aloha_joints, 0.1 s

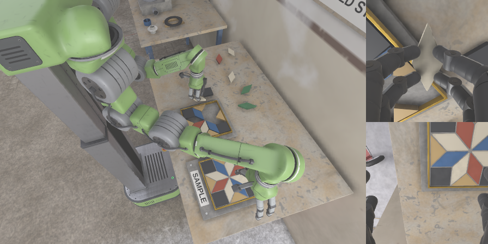R joints 45 -6 83 35 121 147 -14, 401 -517 191, 0 0 -100, 0 100 0, 126, tips 18 -74 147, 18 74 147, -18 74 147, -18 -74 147. L joints -28 -12 36 92 115 154 13, 397 33 74, 1 0 -100, 63 77 1, 13, tips 19 14 147, 18 -16 147, -18 -15 148, -18 17 147. Torso joints 796. Base. Camera 176 -620 867, 11 54 -83, 96 -29 -6
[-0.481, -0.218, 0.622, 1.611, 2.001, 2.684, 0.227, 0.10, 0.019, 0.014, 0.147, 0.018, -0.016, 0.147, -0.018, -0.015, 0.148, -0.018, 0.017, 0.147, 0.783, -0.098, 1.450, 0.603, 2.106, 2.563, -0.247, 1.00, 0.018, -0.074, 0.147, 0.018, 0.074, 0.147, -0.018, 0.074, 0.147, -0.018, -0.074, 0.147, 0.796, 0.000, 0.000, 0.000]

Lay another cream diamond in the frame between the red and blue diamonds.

[-0.622, -0.168, 0.555, 1.638, 1.985, 2.711, 0.470, 0.00, 0.018, 0.006, 0.144, 0.018, -0.003, 0.142, -0.018, -0.001, 0.142, -0.018, 0.004, 0.142, 0.783, -0.098, 1.449, 0.603, 2.107, 2.564, -0.247, 1.00, 0.018, -0.074, 0.147, 0.018, 0.074, 0.147, -0.018, 0.074, 0.147, -0.018, -0.074, 0.147, 0.796, 0.000, 0.000, 0.000]
